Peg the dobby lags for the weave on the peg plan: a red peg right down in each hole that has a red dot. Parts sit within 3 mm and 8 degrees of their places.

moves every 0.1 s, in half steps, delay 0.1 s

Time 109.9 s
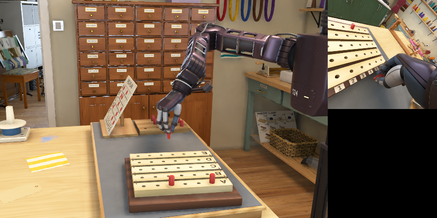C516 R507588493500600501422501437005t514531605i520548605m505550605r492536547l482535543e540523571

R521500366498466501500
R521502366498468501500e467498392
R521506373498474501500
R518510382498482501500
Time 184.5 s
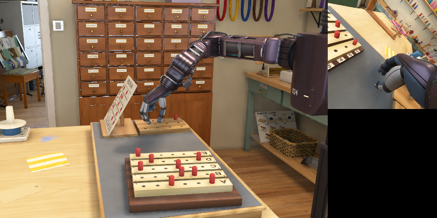C516 R496587527500600500403500478023t512522604i519557605m505557605r492533555l482533548e552531590

R541502624502528499500l501499502e586506575
R541498627500528500500
R540500625500528500500r500501501
R540500625502528499500
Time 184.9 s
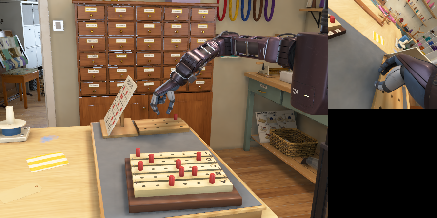C516 R504588555500600500400500499023t512521604i519557605m505557605r492534555l482532550e571532604

R538500623502528499500
R540506625502528499500
R540514622502526499500e593516527
R536524613500520500500e581516518
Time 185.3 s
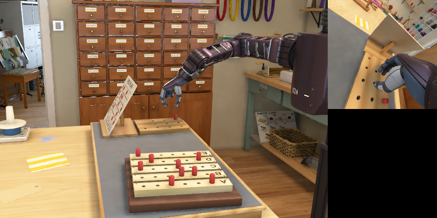C516 R511589578500600500401500516023t512521604i519557605m505557605r492534556l482532550e590534612

R530534595500512500500e567514511
R519540562e537506505
R509538532e517506501
R501522509
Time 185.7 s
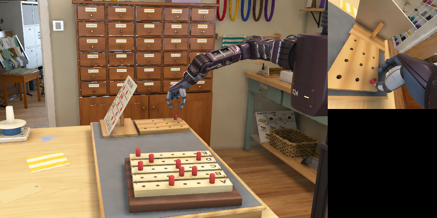C516 R516596592500600500402500521023t512521604i519557605m505557605r492534556l482532550e599536614

R500508500
hold
hold
hold
hold
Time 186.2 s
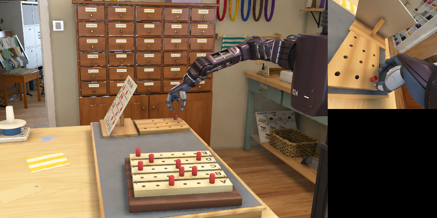C516 R516597592500600500402500521023t512521604i519557605m505557605r492534556l482532550e599537614

hold
R498500497
R496500498
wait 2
R501500497
hold
R501506497
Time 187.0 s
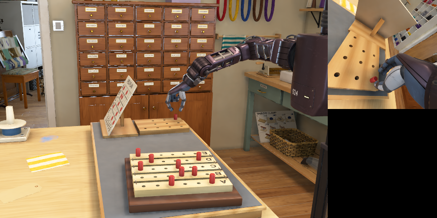C516 R515598592500600500402500521023t512521604i519557605m505557605r492534556l482532550e598537613

R502518496
R502528496t500504500i500496500m500495500
R501532497
R499526498t500504500i500496500m500494499
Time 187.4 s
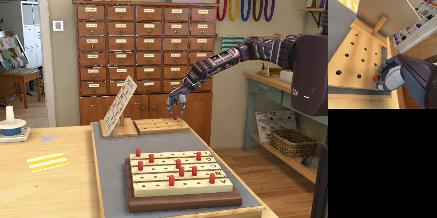C516 R515602592500600500402500521017t512524604i519554605m505554606r492534556l482532550e597537613

R501518497t500504500i500496500m500494499
R501508497i500496500m500495500
Rt500503500i500496500m500496500
Ri500496500m500501500
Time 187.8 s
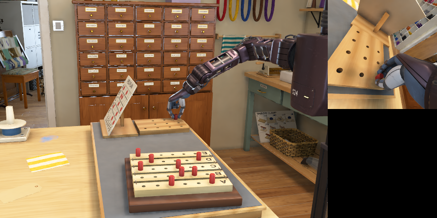C516 R515605592500600500402500521009t513527604i520550605m505548605r492534556l482532550e596537613

Rt500501500i501500500m500499500
Rt501505499i500498499m500497499r500500499l500500499
R501496497t501508497i499497498m500495498r500500497l500500498
R501480497
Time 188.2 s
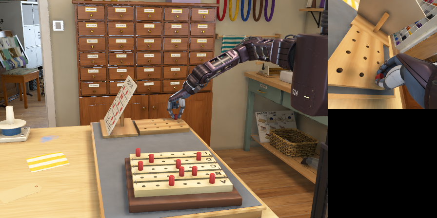C516 R515605592500600500402500521008t513528604i520549605m505548605r492534555l482533549e596537613

R500460493t501508498i499496499m500495498r500500498l501500498
R496436469500490500500r500500498l501500498
R492424441500478500500r500500498
R486436406500468500500t500507498r500500498l500500498
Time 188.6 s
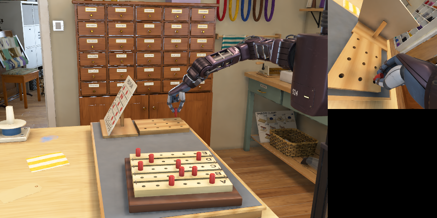C516 R515594587500600500401500515007t513529604i520549605m505547605r492534552l483533547e597536613

R481458378500464500500
R478480361500464500500r500500498l500500498
R477492357500464500500
R479498356500464500500t500509497i499495498m500495498r500500498l500501498
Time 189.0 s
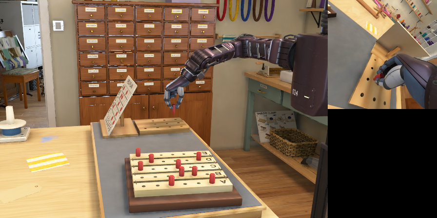C516 R510588558500600500401500487007t513529604i520549605m505547605r492534550l483533545e583534610

R480500357499464498500t500510497i499494498
R480500357499462498500t500507498i499495499r499501499
R479498360500462500500t500508498l500501499
R479500360498464501500t500509497i499495498r500501499
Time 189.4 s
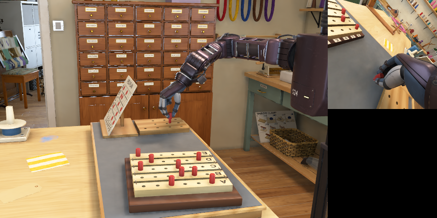C516 R506588533501600501406501465007t513529604i520549606m506547605r491534548l482534543e562534599

R481500359498464501500t500508497r500501499
R480500357498464501500t500510497l500501500
R481502359500464500500i499495498m499495497r500501499
R482508368500472500500t500511496i499494498m499494497
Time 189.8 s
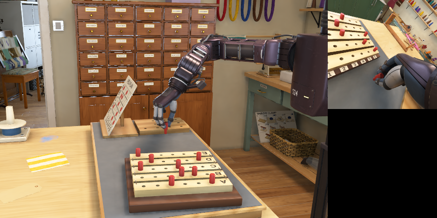C516 R502588505501600501418501442006t513529604i520549605m506547605r492535547l482535543e545535581

R485512383498482501500
R490518413m500495498
R495522446
R499516477e487472473
